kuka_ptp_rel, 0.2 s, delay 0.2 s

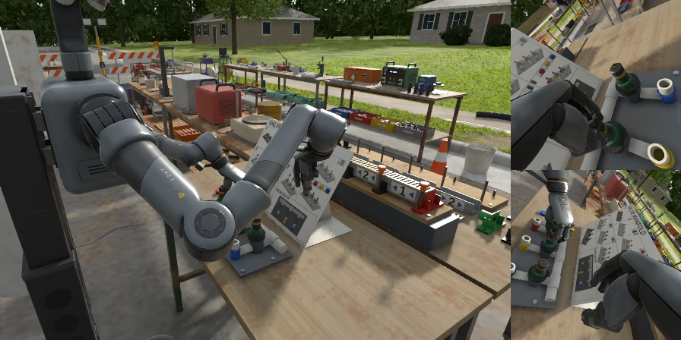R joints 17 55 1 111 87 -89 -35, 524 -299 277, 0 0 -100, 42 91 0, 37, tips 16 20 123, 26 74 124, 6 74 125, -13 40 66. L joints 34 36 -66 120 23 -66 39, 446 -48 137, 0 1 -100, -71 70 1, 18, tips 17 -30 124, 25 -64 124, 6 -66 124, -13 -40 61. Torso joints 768. Base. Camera -14 -903 665, 49 78 -39, 85 -53 0

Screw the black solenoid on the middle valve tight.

R: PTP_REL {A1 0.03, A2 0.00, A3 -0.03, A4 0.03, A5 -0.02, A6 0.00, A7 0.05}
R: GRIP(37.6)
L: PTP_REL {A1 7.94, A2 0.42, A3 -1.40, A4 -5.54, A5 24.28, A6 1.22, A7 -29.60}
L: GRIP(3.2)
L: SET_ring({ring_x 0.0, ring_y -1.0, ring_z -0.8})
